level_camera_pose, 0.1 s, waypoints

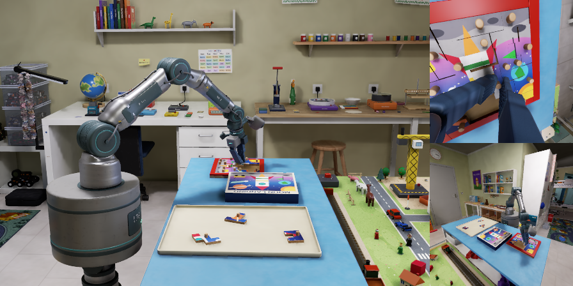R 119 635 2238, 16 95 25, 56 -30 77, 10. Base. Camera 1475, 0 24 97, 100 1 0
R530659809516595525556470577010 B500500500

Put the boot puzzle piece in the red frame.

R529661810516595525556470577009 B500499500
